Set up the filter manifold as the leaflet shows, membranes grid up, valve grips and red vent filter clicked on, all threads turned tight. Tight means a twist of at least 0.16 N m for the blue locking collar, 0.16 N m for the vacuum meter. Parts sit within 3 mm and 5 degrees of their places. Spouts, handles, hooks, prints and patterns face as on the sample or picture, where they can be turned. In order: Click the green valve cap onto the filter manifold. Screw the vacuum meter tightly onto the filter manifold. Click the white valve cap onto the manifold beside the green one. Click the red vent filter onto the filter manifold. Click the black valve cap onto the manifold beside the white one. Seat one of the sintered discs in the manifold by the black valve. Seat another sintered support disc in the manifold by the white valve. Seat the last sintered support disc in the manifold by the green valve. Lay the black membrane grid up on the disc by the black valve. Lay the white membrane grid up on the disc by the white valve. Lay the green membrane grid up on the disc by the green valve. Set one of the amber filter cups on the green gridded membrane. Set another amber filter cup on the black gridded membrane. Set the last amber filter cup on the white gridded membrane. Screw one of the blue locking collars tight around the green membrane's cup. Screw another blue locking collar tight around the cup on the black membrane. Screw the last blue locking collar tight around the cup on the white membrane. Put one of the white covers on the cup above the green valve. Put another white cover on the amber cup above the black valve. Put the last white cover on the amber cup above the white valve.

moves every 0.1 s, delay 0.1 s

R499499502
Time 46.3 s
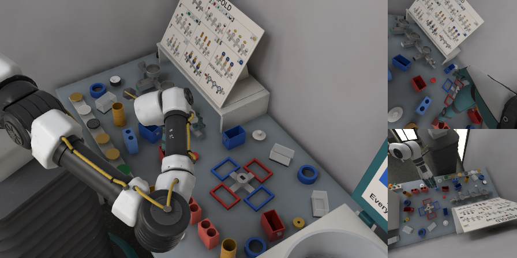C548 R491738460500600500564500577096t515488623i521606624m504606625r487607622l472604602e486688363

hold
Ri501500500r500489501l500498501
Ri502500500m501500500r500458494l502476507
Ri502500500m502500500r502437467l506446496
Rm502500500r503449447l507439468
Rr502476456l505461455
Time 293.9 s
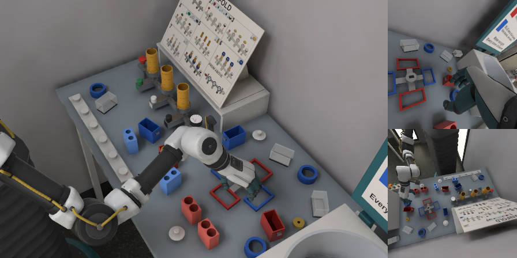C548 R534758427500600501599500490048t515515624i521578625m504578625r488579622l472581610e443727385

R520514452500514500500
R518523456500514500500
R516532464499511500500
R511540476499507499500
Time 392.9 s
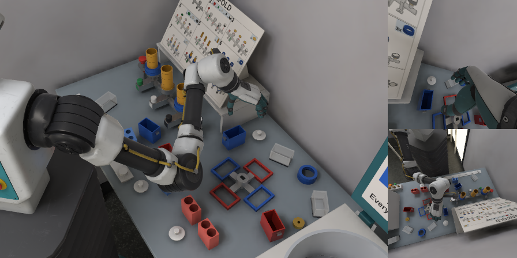C548 R544752496500600500599500514073t515503624i522591626m504591625r488590621l473590608e494730420

R546511471500494499500
R546510472500495499500
R546510471500495500500
R547511471500495500500
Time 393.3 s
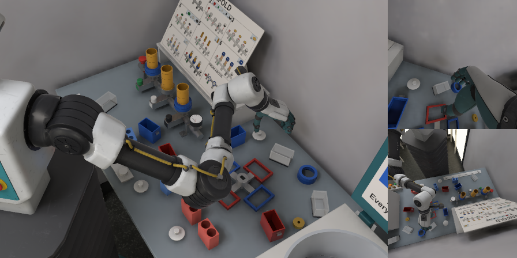C548 R564757484500600500597500523073t515503624i522591626m504591625r488591621l473590608e509716403

R545513472501494500500
R543520473501494499500
R538526476500495499500
R530535481500497499500
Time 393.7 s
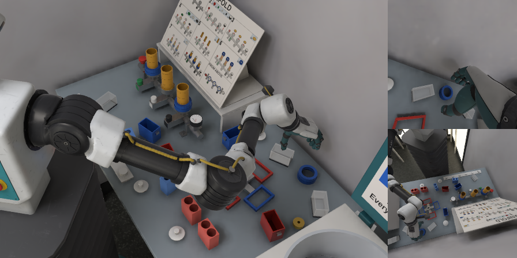C548 R583764472499600500595500531073t515503624i522591626m504591625r488591621l473590608e514705397

R520540487500498499500
R508536494
R500526500
R497514502
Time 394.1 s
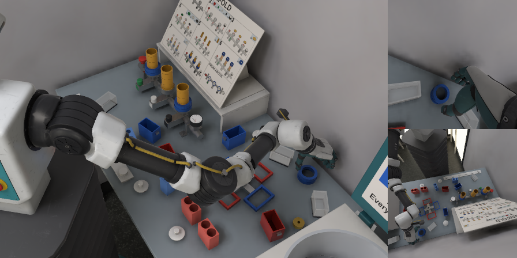C548 R594779466500600501594500534073t515503624i522591626m504591625r488591621l473590608e509715405

R497506501
R497501500500500500500
R497500499
R498499500
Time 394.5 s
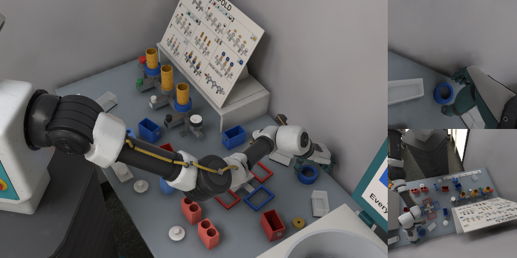C548 R593783466500600500594500534073t515503624i522591626m504591625r488591621l473590608e507717408

hold
hold
hold
hold
hold
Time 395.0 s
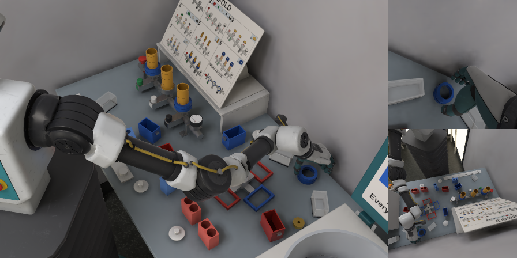C548 R593784466500600500594500534073t515503624i522591626m504591625r488591621l473590608e507718408

hold
R498498500
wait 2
R498502501
R498506502
R498510502
R499510501
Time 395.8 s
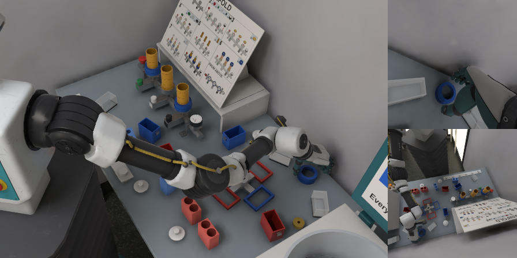C548 R593786467500600500594500534073t515503624i522591626m504591625r488591621l473590608e506719410

R498509500
R498506499
R497503499
hold
